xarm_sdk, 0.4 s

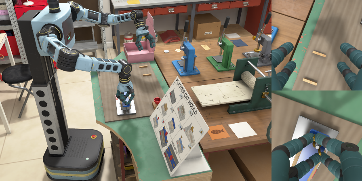R 486 -300 947, 0 0 -100, -81 -58 0, 0, tips 19 -10 131, 19 3 129, -19 9 131, -19 1 127. L 583 146 1069, 32 -48 -82, -83 -56 0, 75, tips 19 46 131, 19 -45 131, -19 -45 131, -19 45 131. Base. Camera 673 -1583 1903, -8 82 -57, 100 8 -2
right.set_servo_cartesian([486.0, -300.2, 946.7, 179.9, 0.1, -54.6])
right.set_gripper_position(0)
right.move_thumb(18.5, -10.3, 131.2)
right.move_index(18.6, 3.4, 129.4)
right.move_middle(-18.6, 8.9, 130.5)
right.move_ring(-18.6, 1.2, 127.0)
left.set_servo_cartesian([582.9, 146.2, 1068.5, 179.9, -35.2, -55.8])
left.set_gripper_position(569)
left.move_thumb(18.6, 45.6, 131.3)
left.move_index(18.6, -45.4, 131.3)
left.move_middle(-18.6, -45.2, 131.3)
left.move_ring(-18.6, 45.2, 131.2)
base.move(0.0, 0.0, 0.0)

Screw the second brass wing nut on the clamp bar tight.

right.set_servo_cartesian([487.8, -303.8, 947.4, 179.8, -0.2, -79.6])
right.move_thumb(19.0, 18.5, 114.3)
right.move_index(18.6, -26.2, 106.5)
right.move_middle(-18.6, -28.0, 102.9)
right.move_ring(-18.6, 26.2, 106.3)
left.set_servo_cartesian([583.8, 146.2, 1068.0, 179.9, -35.1, -55.9])
left.move_thumb(18.6, 45.8, 131.2)
left.move_index(18.6, -45.2, 131.1)
left.move_middle(-18.6, -45.6, 131.3)
left.move_ring(-18.6, 45.4, 131.1)
base.move(0.1, 0.1, 0.0)
